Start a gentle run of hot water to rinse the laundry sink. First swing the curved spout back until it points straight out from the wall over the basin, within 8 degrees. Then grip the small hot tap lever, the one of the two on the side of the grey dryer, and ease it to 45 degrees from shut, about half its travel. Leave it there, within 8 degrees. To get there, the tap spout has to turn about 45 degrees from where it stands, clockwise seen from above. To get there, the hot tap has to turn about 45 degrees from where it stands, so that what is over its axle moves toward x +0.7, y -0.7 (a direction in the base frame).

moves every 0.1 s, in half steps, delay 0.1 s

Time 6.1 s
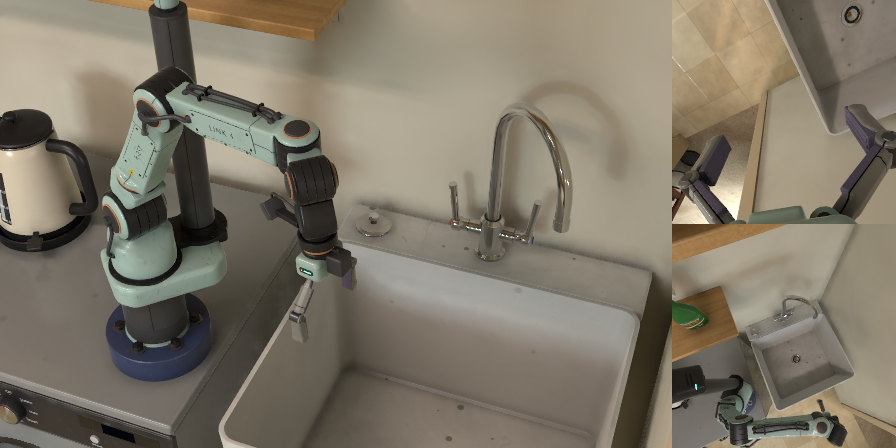C539 R495717472505600499554498584092e446671519

hold
R500500500500498500500
R504502501500492500500
R511506500497482500500
R520510500494470500500
R528514500493456498500
R537520503492442497500
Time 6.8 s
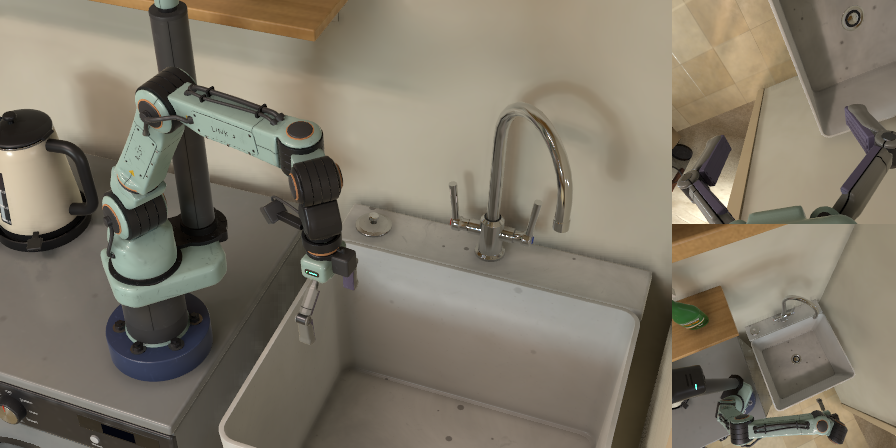C539 R497718472505600498543500590092e447671519

R547524508489430497500
R558528511485418496500
R568530515483406494500e520510495
R576532521482396493500e520514492
R582532529479386493500e523514492
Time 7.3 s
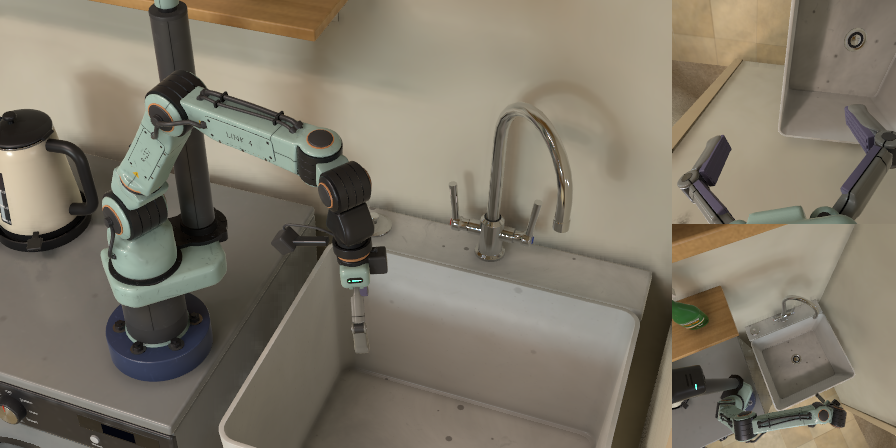C539 R508723474510599493492508599092e450672519

R590534538476380493500e524514496
R595534547473374490500e525514498
R601534558472368488500e527516499
R602534568469366485500e527516499
R602532579466366483500e525516500
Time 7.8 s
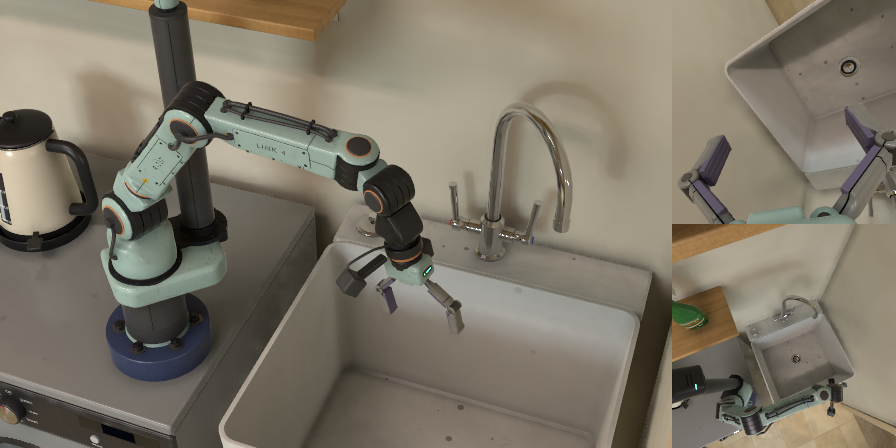C539 R530731484526596491413528541092e457676518

R601528589464368477500e525516500
R596522599462370473500e524516502
R592518606461374471500e525518503
R583514612461380468500e525518503
R576510613460386464500e525518503
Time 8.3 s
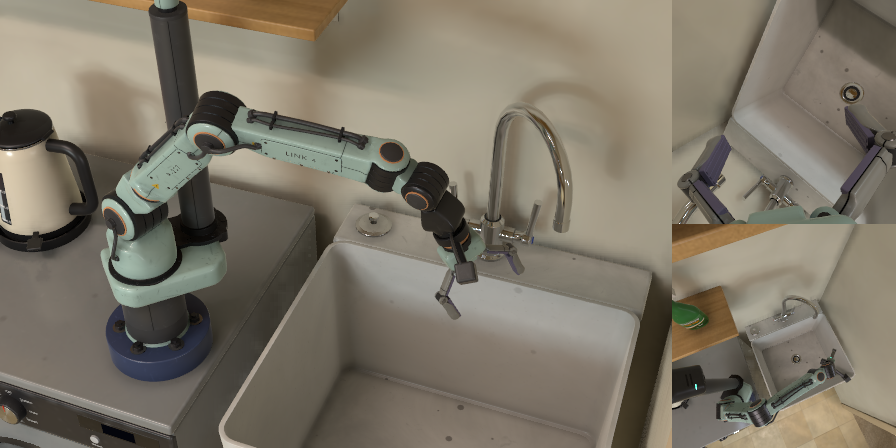C539 R552737505548588502429540443092e463680518

R568506613461394463500e524516505
R558502611464404460500e523516506
R548498607467414460500e520514506
R540494598468426461500e517514503
R531492590471436461500
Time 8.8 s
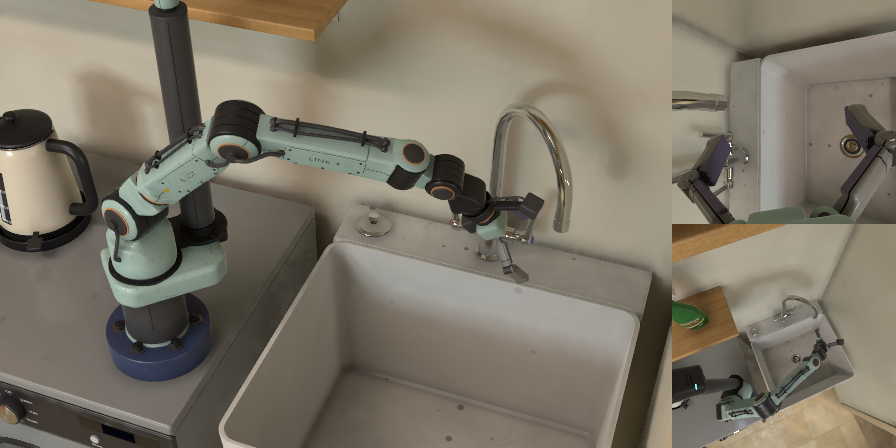C539 R565738529563574522502527404092e468684519

R526492578475444466500
R519492565479454470500
R513492554483464474500e510508502
R509494541489474480500
R507496527492484486500
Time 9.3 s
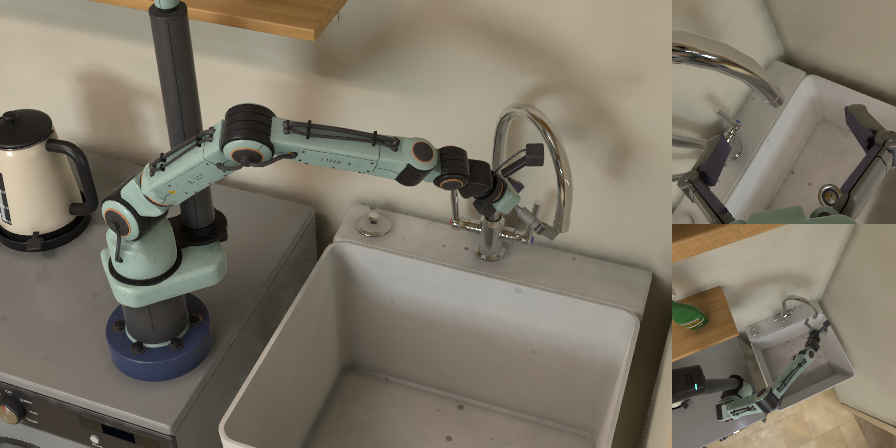C539 R570736544569564534540506408092e471685521

R503498514496492493500
hold
hold
hold
R508506503500500500493
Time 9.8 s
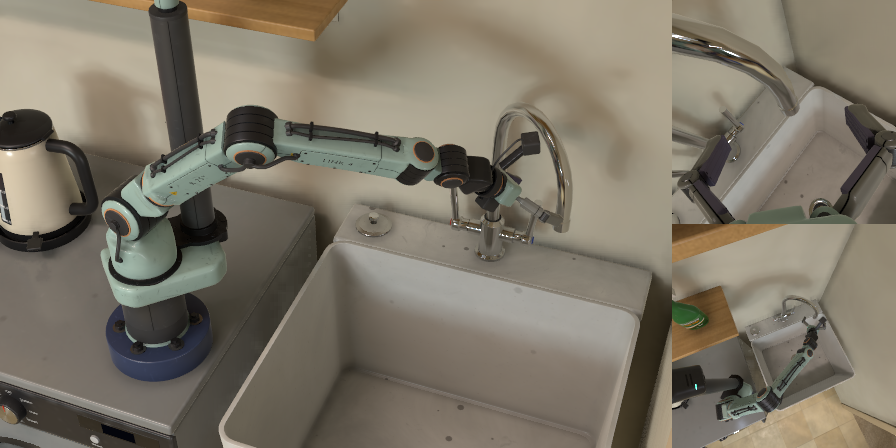C539 R571736547570561537546500411092e471686521

R521514507500500500475
R537528515
R548536520500498500463
R549538522
R542534520500500500480
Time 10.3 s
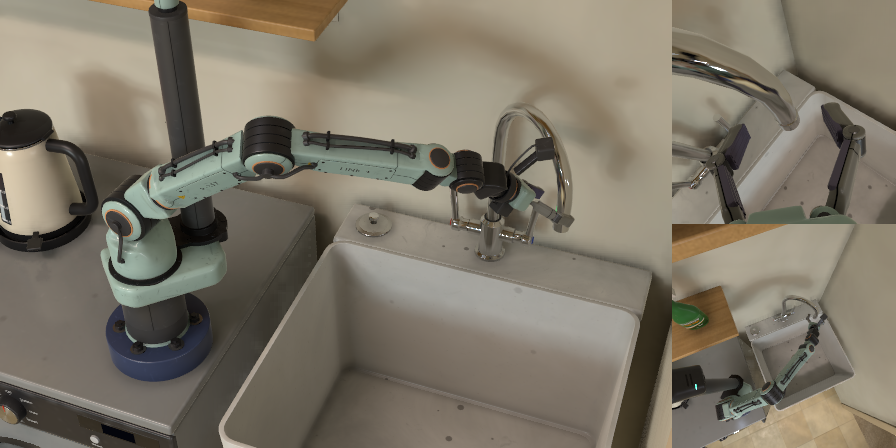C539 R579742551570561537547500412054e479694523

R532528516
R527524513
R517514509500500500500
hold
hold
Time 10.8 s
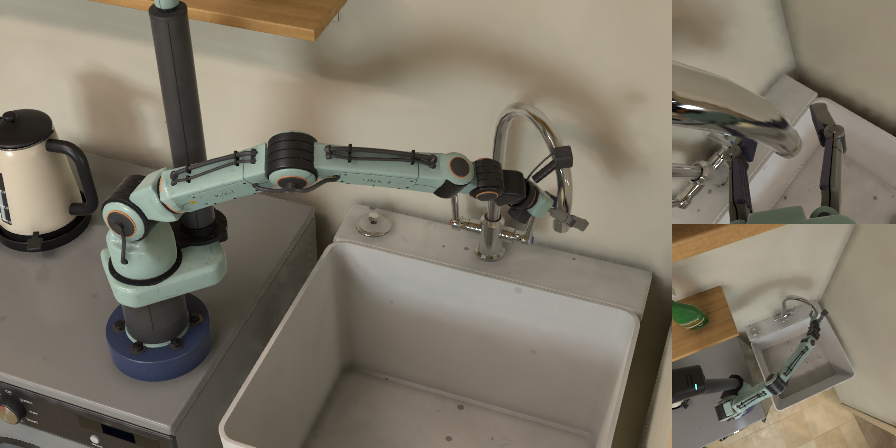C539 R584746553570561537547500412046e483700526

R500500500500500500460
R500500500500500500460
R500500500500500500460
R500500500500500500468
hold
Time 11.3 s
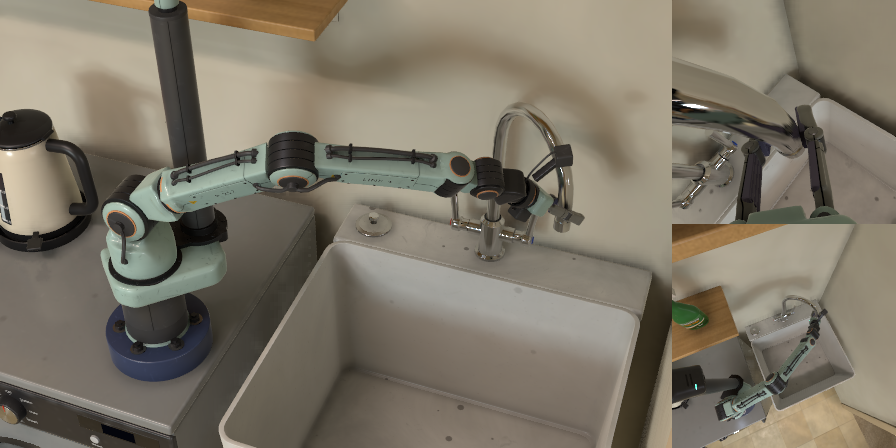C539 R584746554569561538548500412022e484700526

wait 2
R493500490500506500500
R483500486499514501500
R466500480499526501500
R448500475499534504500
R434500475499542504500
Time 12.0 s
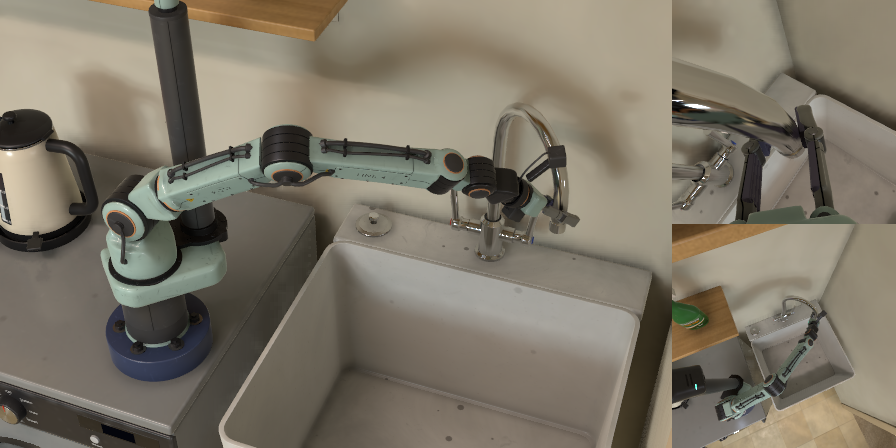C539 R580746552572562531539500408022e479693526

R425500478499546504500
R422500483499546504500
R422500489499546504500
R424500496500546506500
R424500502500546506500
